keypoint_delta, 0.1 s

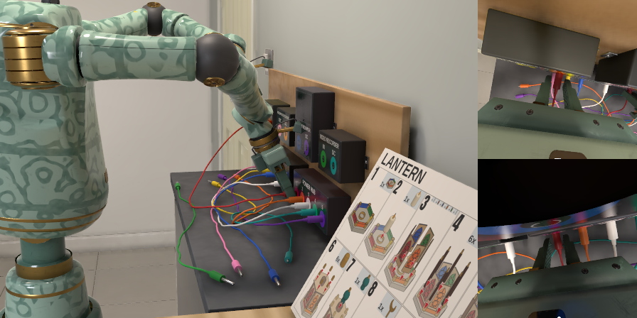R 115 373 1344, 41 91 8, 18 0 -98, 23. L 62 248 1627, 41 91 8, 18 1 -98, 23. Base. Camera 442, 0 21 98, 100 0 0

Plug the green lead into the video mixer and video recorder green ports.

R499496499 L497496499
